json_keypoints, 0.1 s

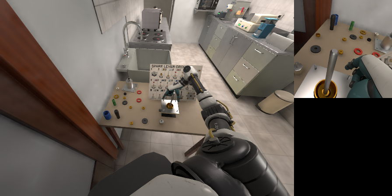R 421 -444 115, -29 24 -93, 63 77 0, 71, tips 15 -12 123, 15 105 124, 6 43 74, -10 40 66, -22 39 59. Base. Head -29 46. Camera 84 -44 672, 58 -33 -75, -48 -88 2
{"arm": {"points": [455.6, -472.6, 226.1, 392.0, -478.6, 114.8, 449.6, -408.5, 115.1], "thumb": [15.1, -11.7, 123.0], "index": [15.0, 104.8, 123.8], "middle": [6.2, 43.3, 74.1], "ring": [-10.0, 40.3, 66.0], "little": [-21.5, 39.0, 59.4]}, "base": [0.0, 0.0, 0.000], "head": [-0.499, 0.800]}

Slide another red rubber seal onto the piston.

{"arm": {"points": [474.4, -471.9, 236.6, 419.1, -459.8, 125.7, 467.5, -414.4, 126.4], "thumb": [15.1, 4.6, 124.8], "index": [14.9, 87.7, 125.5], "middle": [6.2, 43.4, 74.2], "ring": [-10.0, 40.2, 65.5], "little": [-21.3, 38.9, 59.1]}}
